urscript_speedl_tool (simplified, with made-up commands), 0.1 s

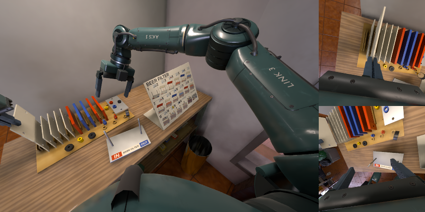R -189 255 359, -37 90 -23, 70 44 57, 104. L -534 309 247, -9 97 24, 75 -9 65, 3. Base. Camera 503, 0 67 74, 100 0 0

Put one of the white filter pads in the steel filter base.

right: speedl(in_tool([0.038, -0.008, -0.027, 0.14, 0.15, 0.62]), a=5)
right: rq_move(14)
left: speedl(in_tool([-0.108, 0.205, -0.014, -0.71, -0.09, 0.00]), a=5)
left: rq_move(255)
set_base([0.000, 0.000, 0.00])
